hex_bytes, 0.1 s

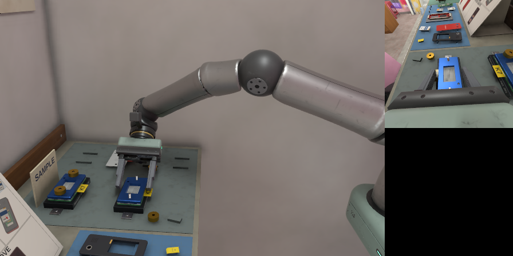R -128 437 674, -4 58 -81, -100 -1 4, 65. Base. Camera 1337, 1 38 92, 100 -4 0

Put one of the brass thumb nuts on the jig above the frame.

81E7F878C8077C2808685800800800
